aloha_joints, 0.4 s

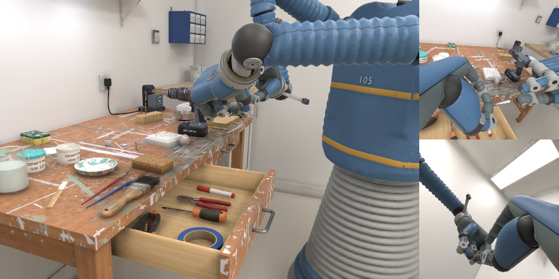R joints 120 -1 16 132 -27 109 -21, 623 3 356, 80 46 -38, 30 24 92, 7, tips 26 51 198, 29 98 200, 11 70 120, -18 65 107. L joints 86 30 90 63 142 68 160, 703 54 306, -58 -40 -71, -57 82 0, 0, tips 30 -62 176, 34 -86 178, 11 -72 104, -19 -68 92. Torso joints 215. Camera 1142 853 480, -41 -87 -27, -91 41 3
[1.505, 0.530, 1.564, 1.100, 2.479, 1.183, 2.789, 0.00, 0.030, -0.062, 0.176, 0.034, -0.086, 0.178, 0.011, -0.072, 0.104, -0.019, -0.068, 0.092, 2.089, -0.024, 0.282, 2.300, -0.463, 1.910, -0.362, 0.05, 0.026, 0.051, 0.198, 0.029, 0.098, 0.200, 0.011, 0.070, 0.120, -0.018, 0.065, 0.107, 0.215]

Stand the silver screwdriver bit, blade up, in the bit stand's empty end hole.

[1.505, 0.529, 1.564, 1.099, 2.479, 1.183, 2.789, 0.00, 0.030, -0.064, 0.175, 0.034, -0.083, 0.177, 0.011, -0.072, 0.104, -0.019, -0.068, 0.092, 2.060, -0.071, 0.345, 2.213, -0.340, 1.846, -0.422, 0.05, 0.026, 0.051, 0.198, 0.029, 0.099, 0.200, 0.010, 0.070, 0.119, -0.018, 0.065, 0.107, 0.215]
